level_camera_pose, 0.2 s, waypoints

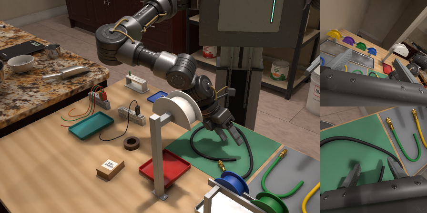R 200 654 795, 53 84 -13, 44 -40 -80, 70. L 412 404 695, -74 20 -64, -67 -28 69, 110. Camera 706, -2 55 84, 100 5 0
R550663449553584487544460420070 L603601424426520436433472569110

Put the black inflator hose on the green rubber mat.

R544656452553584486541460418070
